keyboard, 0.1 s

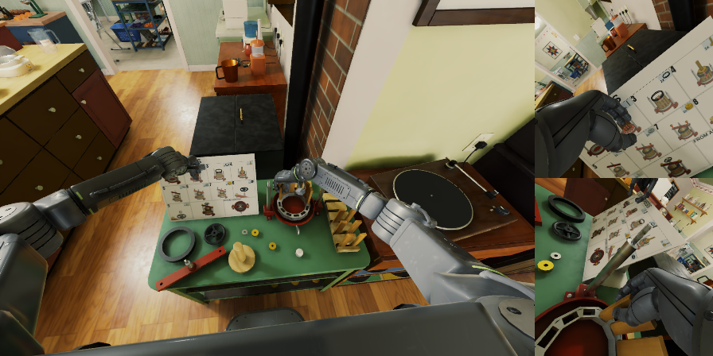R 57 657 454, -2 100 -1, -89 -1 46, 8, tips 13 28 104, 20 49 105, 5 49 105, -9 36 47, -18 35 43. L -263 560 458, 5 100 2, 16 1 -99, 20, tips 12 -23 105, 20 -55 106, 5 -56 105, -8 -33 56, -18 -33 50. Base. Head -6 52. Camera 787, 0 79 62, 100 0 0

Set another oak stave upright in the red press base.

R> z4 index 0 2 0 middle 0 2 0
